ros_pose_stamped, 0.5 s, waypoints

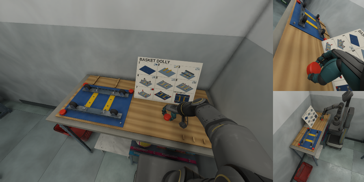R 365 60 974, 1 0 -100, 65 76 1, 29, tips 16 17 104, 19 60 105, 3 58 105. Base. Head 11 45. Camera 19 175 1496, 69 14 -71, 19 -98 0
pose: {position: {x: 0.3648, y: 0.0598, z: 0.9744}, orientation: {x: 0.344, y: 0.939, z: 0.003, w: 0.006}}
gripper: {position: 0.0293}
thumb: {thumb_x: 0.0164, thumb_y: 0.0171, thumb_z: 0.1043}
index: {index_x: 0.0192, index_y: 0.0601, index_z: 0.1054}
middle: {middle_x: 0.0034, middle_y: 0.0579, middle_z: 0.1048}
base: {forward: 0.0000, left: 0.0000, turn_left: 0.000}
head: {pan: 0.194, tilt: 0.786}

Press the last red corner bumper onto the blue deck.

pose: {position: {x: 0.3352, y: 0.1888, z: 0.9726}, orientation: {x: 0.226, y: 0.974, z: 0.009, w: 0.003}}
gripper: {position: 0.0143}
thumb: {thumb_x: 0.0164, thumb_y: 0.0551, thumb_z: 0.0883}
index: {index_x: 0.0171, index_y: 0.0379, index_z: 0.0983}
middle: {middle_x: 0.0042, middle_y: 0.0419, middle_z: 0.0978}
base: {forward: 0.0000, left: 0.0001, turn_left: 0.000}
